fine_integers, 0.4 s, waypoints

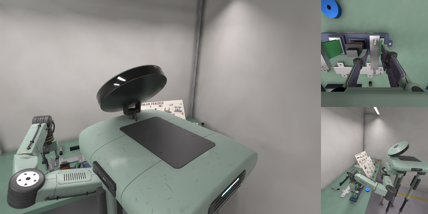R 604 228 964, 0 0 -100, 25 97 0, 36. Base. Camera -350 326 1580, 69 -64 -33, -67 -74 3
60389,22774,96385,4036,31146,-21,3587,0,0,0

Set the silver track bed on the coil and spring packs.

60553,22708,98892,4165,31092,23,3589,12,1,-1
